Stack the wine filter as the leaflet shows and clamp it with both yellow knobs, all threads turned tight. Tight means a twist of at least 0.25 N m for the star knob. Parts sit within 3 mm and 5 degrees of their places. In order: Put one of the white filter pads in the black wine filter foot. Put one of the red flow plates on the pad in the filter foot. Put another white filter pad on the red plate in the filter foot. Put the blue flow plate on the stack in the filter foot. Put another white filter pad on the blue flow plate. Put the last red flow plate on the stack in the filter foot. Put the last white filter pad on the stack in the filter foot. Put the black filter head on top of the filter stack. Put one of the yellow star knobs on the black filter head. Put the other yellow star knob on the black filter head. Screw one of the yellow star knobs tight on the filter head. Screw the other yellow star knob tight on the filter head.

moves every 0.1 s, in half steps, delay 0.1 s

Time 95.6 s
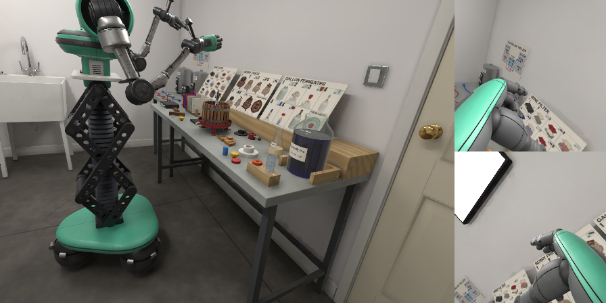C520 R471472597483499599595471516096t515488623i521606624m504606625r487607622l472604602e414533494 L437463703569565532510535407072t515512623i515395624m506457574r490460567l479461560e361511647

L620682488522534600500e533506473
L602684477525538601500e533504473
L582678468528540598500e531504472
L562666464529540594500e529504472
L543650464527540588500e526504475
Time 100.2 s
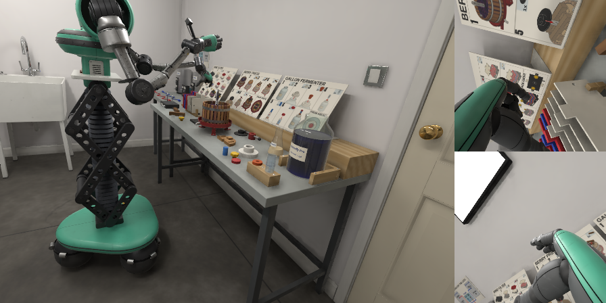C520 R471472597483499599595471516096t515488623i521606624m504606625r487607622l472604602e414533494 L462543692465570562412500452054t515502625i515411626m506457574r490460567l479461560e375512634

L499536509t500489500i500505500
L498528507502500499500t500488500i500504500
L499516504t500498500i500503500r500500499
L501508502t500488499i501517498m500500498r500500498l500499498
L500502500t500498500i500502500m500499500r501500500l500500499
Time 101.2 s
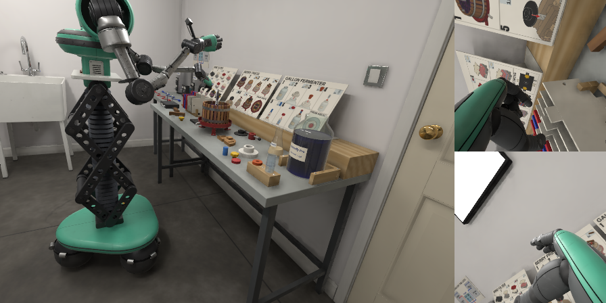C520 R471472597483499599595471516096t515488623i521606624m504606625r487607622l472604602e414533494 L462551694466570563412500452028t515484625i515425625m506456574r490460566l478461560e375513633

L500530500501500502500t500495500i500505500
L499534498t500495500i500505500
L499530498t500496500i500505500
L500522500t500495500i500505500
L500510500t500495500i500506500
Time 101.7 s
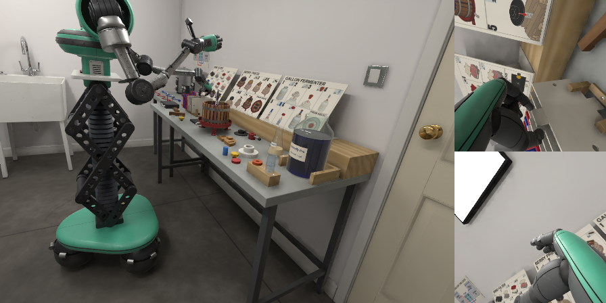C520 R472472597483499599595471516096t515488623i521606624m504606625r487607622l472604602e414533494 L462559694465569563412499452018t515477625i516432626m506457574r490460566l478461560e376513632

Lt500495500i500506500
Lt500494498i500506498
L498500501t501482495i502518494m500500497r500500497l501500498
Lt503470489i505529487
Lt503467487i506532486m500500497r500500497l501500497
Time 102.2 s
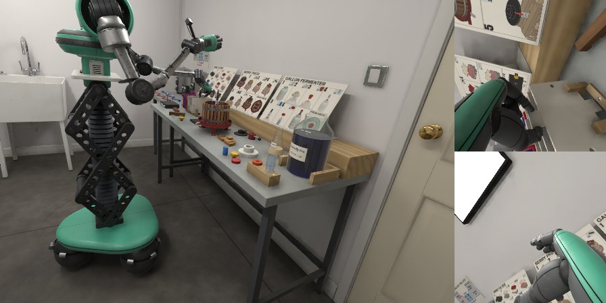C520 R472472597483499599595471516096t515488623i521606624m504606625r487607622l472604602e414533494 L462559694465570563412499452013t515474624i515435625m506456572r490460564l479461558e376513632

Lt503466487m500500497r500500497l501500497
Lt503467487m500500497r500500497
Li506532485m500500497r500500497l500500498
Lm500500497r500500497l500500498
hold
Lm500500497r500499497l500499498
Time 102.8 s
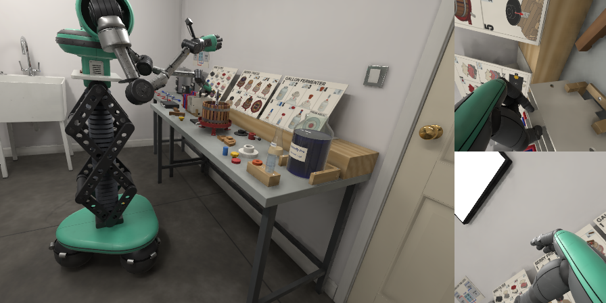C520 R472472597483499599595471516096t515488623i521606624m504606625r487607622l472604602e414533494 L462559694465570563412499452013t515474624i515435625m507456566r490460559l479460553e376513632

L500498500
L500490500m500500497l500499498
L500480500
L500470500m500499498r500499499l500499499
L497458499
L492440496500498500500
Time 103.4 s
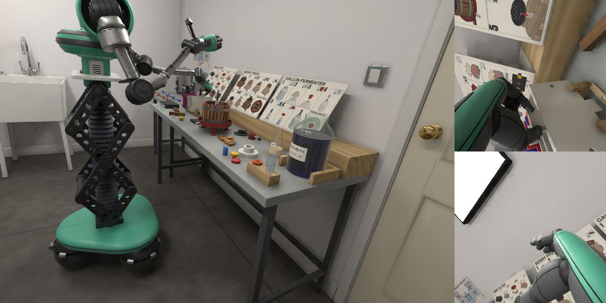C520 R472472597483499599595471516096t515488623i521606624m504606625r487607622l472604602e414533494 L462554694465570563412499452013t515474624i515435625m507456563r490459557l478459551e375513633

L486428494499498498500r499498499l500499500
L472418492499496496500
L462414491498494492500
L445416492496488487500
L431422492494482481500
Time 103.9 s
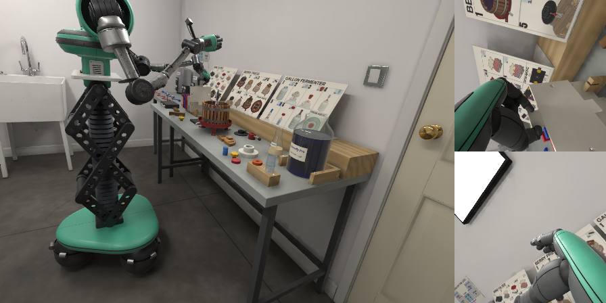C520 R472472597483499599595471516096t515488623i521606624m504606625r487607622l472604602e414533494 L455534692467572561414504449013t515474624i515435625m507455562r490457556l478458551e368516637

L417430496492478473500
L409440503491474469500e440524514
L400456510490472468500
L396472517489470466500
L393486525489470464500
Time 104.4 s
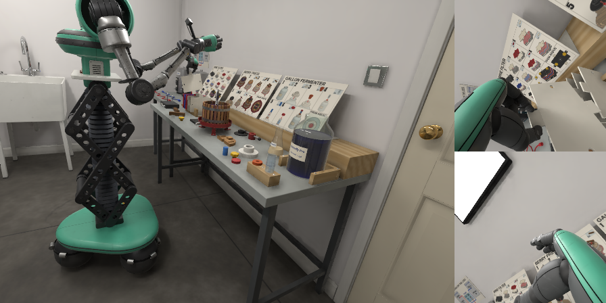C520 R472472597483499599595471516096t515488623i521606624m504606625r487607622l472604602e415533494 L432519692477585548430520431013t515474624i515435625m507455562r490457556l478458551e351523639

L394496529489470464500
L393508533489470464500
L395518534489470464500
L397526538489470466500
L400530541491470465500
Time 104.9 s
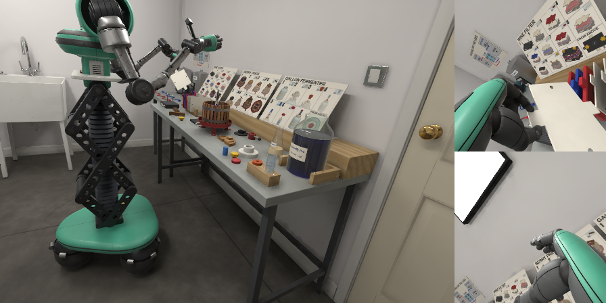C520 R471472597483499599595471516096t515488623i521606624m504606625r487607622l472604602e415533494 L405520700498594535460531414013t515474624i515435625m507455562r490457556l478458551e332531631

L402536543491470463500
L404540542489470464500
L407544543489470464500
L409548545491470465500e475512451
L412552546491470465500e476506461
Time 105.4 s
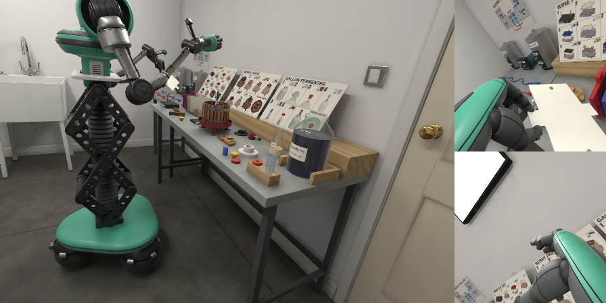C520 R472472597483499599595471516096t515488623i521606624m504606625r487607622l472604602e414533494 L378532713524593528500528404013t515474624i515435625m507455562r490457556l478458551e322536616

L412554548491472463500e465500475
L417556551491472463500e474500483
L420558552491470463500e475498493
L427558550491472465500e477494501
L434554550492474467500e491496505
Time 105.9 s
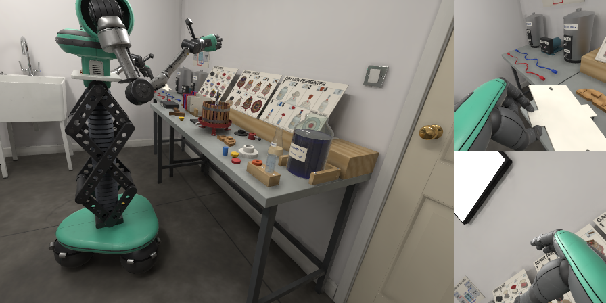C520 R471472597483499599595471516096t515488623i521606624m504606625r487607622l472604602e414533494 L357548726547584529533514406013t515474624i515435625m507455562r490457556l478458551e315536613

L445548544493478471500
L459540536493482477500
L473528527495486485500
L483518518499490490500
L492510509498494494500
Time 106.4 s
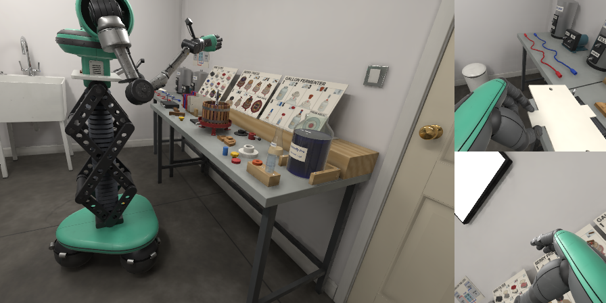C520 R471472597483499599595471516096t515488623i521606624m504606625r487607622l472604602e414533494 L347557735558575532547501412013t515474624i515435625m507455562r490457556l478458551e317536615

L499502503499498498500
hold
hold
L515506508
L532516522
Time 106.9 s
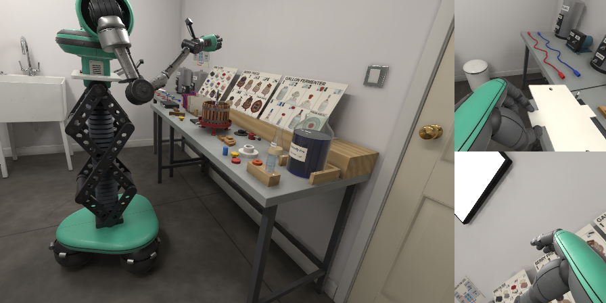C520 R471472597483499599595471516096t515488623i521606624m504606625r487607622l472604602e414533494 L346557736558574533549500413013t515474624i515435625m507455562r490457556l478458551e318536616

L548522533502500499500
L559526541
L565522541502498499500
L562516537
L556512531
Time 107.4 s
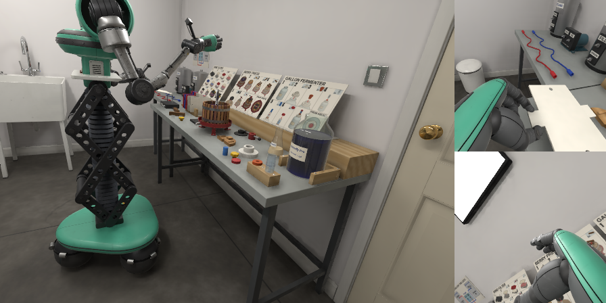C520 R472472597483499599595471516096t515488623i521606624m504606625r487607622l472604602e414533494 L361564745559574534549501413013t515474624i515435625m507455562r490457556l478458551e329534625

L546512526
L533512517
L520514511
L508514504
L500512500
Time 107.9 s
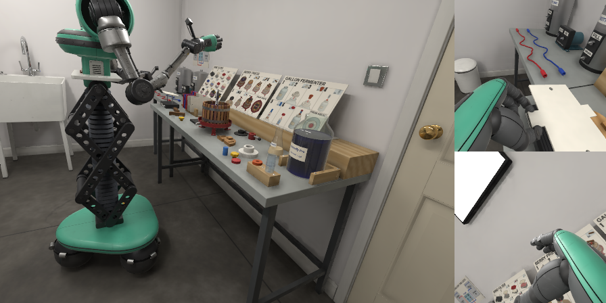C520 R472472597483499599595471516096t515488623i521606624m504606625r487607622l472604602e414533494 L371568751558574534549501413013t515474624i515435625m507455562r490457556l478458551e335531630

L497514499
L497518499
L497516499
L497512499
hold
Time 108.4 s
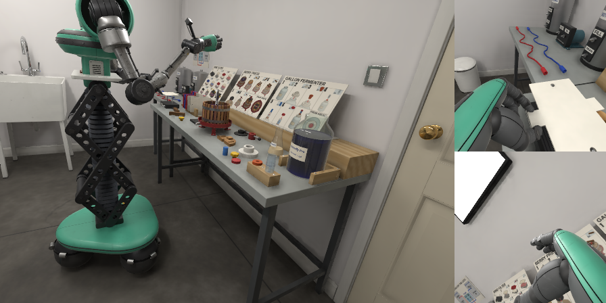C520 R472472597483499599595471516096t515488623i521606624m504606625r487607622l472604602e414533494 L370571750559574534549501413013t515474624i515435625m507455562r490457556l478458551e335532630

hold
hold
hold
L496500499
L496500501
L499498503
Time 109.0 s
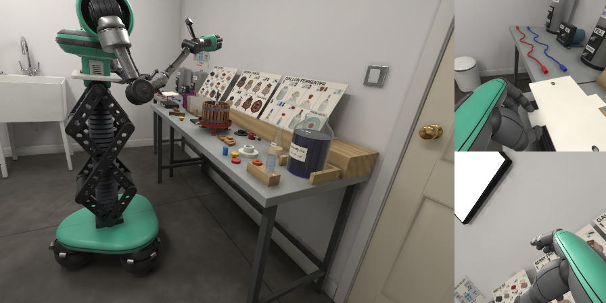C520 R472472597483499599595471516096t515488623i521606624m504606625r487607622l472604602e414533494 L370572750558574534549501413013t515474624i515436625m507455562r490457556l478458551e335532630

hold
L500498500
L497500499
hold
hold
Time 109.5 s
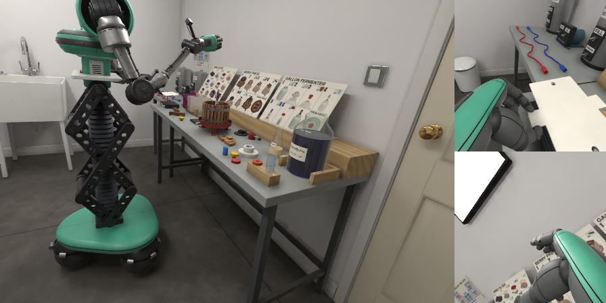C520 R472472597483499599595471516096t515488623i521606624m504606625r487607622l472604602e414533494 L370572750558574534549501413013t515474624i515436625m507455562r490457556l478458551e335532630

hold
hold
L496498501500502500500
hold
L496500501
L497500503
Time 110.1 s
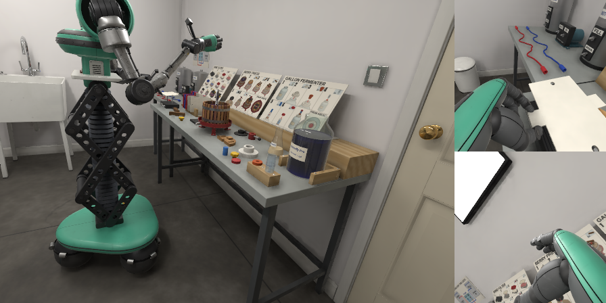C520 R472472597483499599595471516096t515488623i521606624m504606625r487607622l472604602e414533494 L370572750559574533548501412013t515474624i515436625m507455562r490457556l478458551e334531630

hold
L499498503
L500498500
L497498499
hold
L496500499
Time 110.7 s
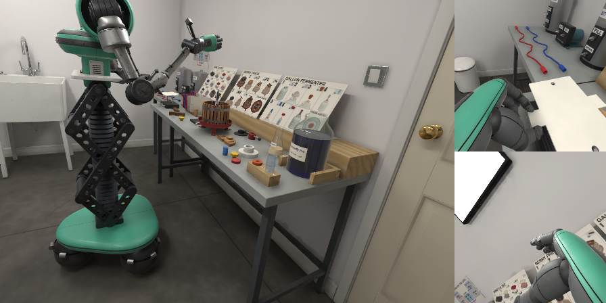C520 R472472597483499599595471516096t515488623i521606624m504606625r487607622l472604602e414533494 L370572750559574533548501412013t515474624i515436625m507455562r490457556l478458551e334531630

hold
L498498501
Lt502467487
hold
hold
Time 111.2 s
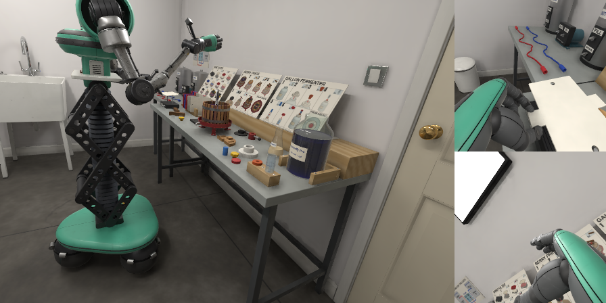C520 R472472597483499599595471516096t515488623i521606624m504606625r487607622l472604602e414533494 L370572750559574533548501412013t515474624i515436625m507455562r490457556l478458551e334531630

L496500501500502500500
L494498502
L494498502
L495498504
hold
L499498503
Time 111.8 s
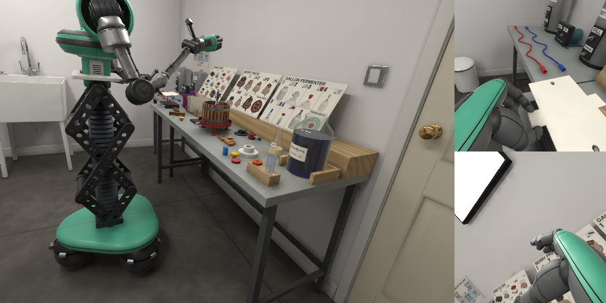C520 R472472597483499599595471516096t515488623i521606624m504606625r487607622l472604602e414533494 L370572751559574533548501412014t515474624i515436625m507455562r490457556l478458551e334531631

hold
hold
L497498499
L497498497
L495500497
L494500500
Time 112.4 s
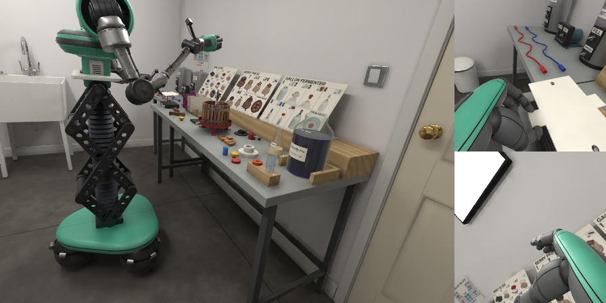C520 R472472597483499599595471516096t515488623i521606624m504606625r487607622l472604602e414533494 L370572750559574533548501412013t515474624i515436625m507455562r490457556l478458551e334531630

hold
L497498503
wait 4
L494498502
L492498502500502500500
hold
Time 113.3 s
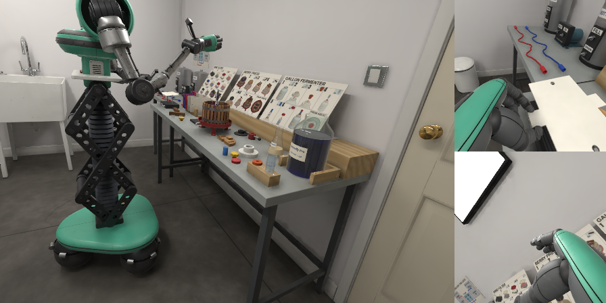C520 R472472597483499599595471516096t515488623i521606624m504606625r487607622l472604602e414533494 L370572750559574533547501412014t515474624i515436625m507455562r490457556l478458551e333531631

L495498504
hold
L499498503
hold
L498500501
L497500497
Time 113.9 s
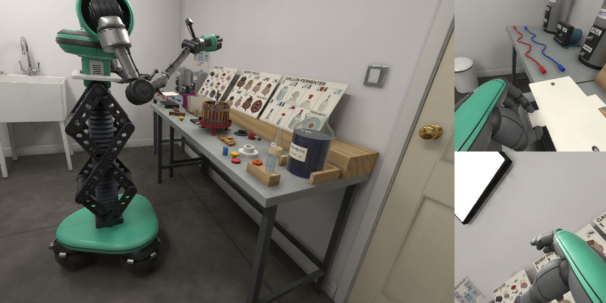C520 R472472597483499599595471516096t515488623i521606624m504606625r487607622l472604602e414533494 L370572751559574532547501412014t516475624i515436625m507455562r490457556l478458551e333531631

hold
L495498497t501466486i506531486
L494498500
hold
L495498504
